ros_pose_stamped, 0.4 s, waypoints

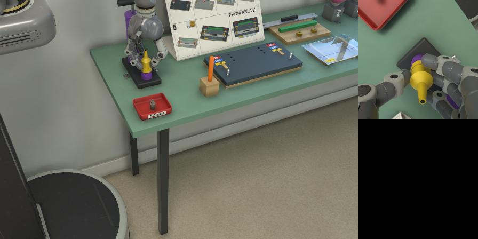R 459 42 89, 0 0 -100, -64 77 0, 28, tips 0 -22 174, 30 13 175, 0 29 178, -30 13 175. Base. Camera 28 -953 792, 37 65 -67, 88 -47 3
pose: {position: {x: 0.4588, y: 0.0418, z: 0.0895}, orientation: {x: -0.340, y: 0.941, z: 0.001, w: 0.001}}
gripper: {position: 0.0277}
thumb: {thumb_x: 0.0000, thumb_y: -0.0217, thumb_z: 0.1742}
index: {index_x: 0.0303, index_y: 0.0131, index_z: 0.1746}
middle: {middle_x: 0.0000, middle_y: 0.0293, middle_z: 0.1784}
ring: {ring_x: -0.0303, ring_y: 0.0126, ring_z: 0.1746}
base: {forward: 0.0000, left: 0.0000, turn_left: 0.000}

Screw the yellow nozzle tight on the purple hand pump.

pose: {position: {x: 0.4558, y: 0.0427, z: 0.0895}, orientation: {x: 0.096, y: 0.995, z: 0.001, w: 0.002}}
gripper: {position: 0.0130}
thumb: {thumb_x: 0.0000, thumb_y: -0.0130, thumb_z: 0.1714}
index: {index_x: 0.0303, index_y: 0.0159, index_z: 0.1763}
middle: {middle_x: 0.0000, middle_y: 0.0132, middle_z: 0.1746}
ring: {ring_x: -0.0303, ring_y: 0.0149, ring_z: 0.1758}
